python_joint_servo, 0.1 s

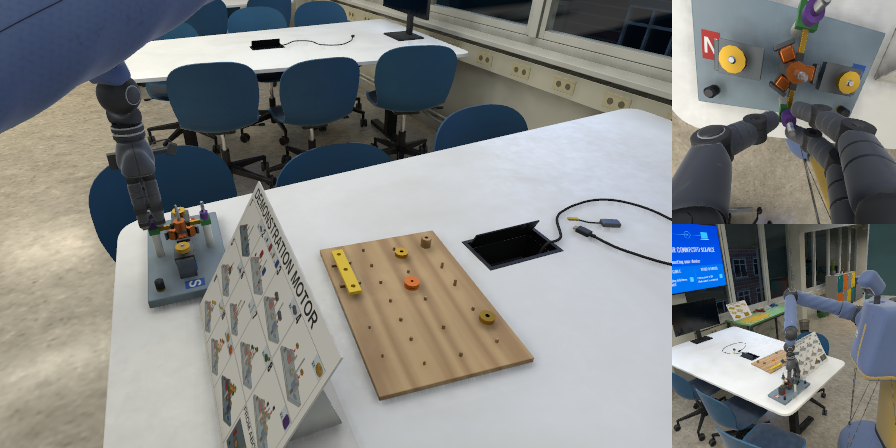R joints 110 11 -116 112 -66 15 -49, 617 54 122, -7 -6 -100, -54 -84 9, 9, tips 0 -17 176, 15 17 178, -15 12 177. Torso joints 620. Base. Camera 123 -710 650, 71 42 -56, 51 -86 -1
arm.servo_j([1.926, 0.194, -2.021, 1.956, -1.151, 0.260, -0.856])
arm.gripper.move(0.009)
arm.move_thumb(0.000, -0.017, 0.176)
arm.move_index(0.015, 0.017, 0.178)
arm.move_middle(-0.015, 0.012, 0.177)
torso.move(0.620)
base.move(0.000, 0.000, 0.000)

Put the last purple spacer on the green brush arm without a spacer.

arm.servo_j([1.926, 0.196, -2.022, 1.958, -1.151, 0.259, -0.856])
arm.gripper.move(0.028)
arm.move_thumb(0.000, -0.024, 0.176)
arm.move_index(0.015, 0.026, 0.178)
arm.move_middle(-0.015, 0.028, 0.177)
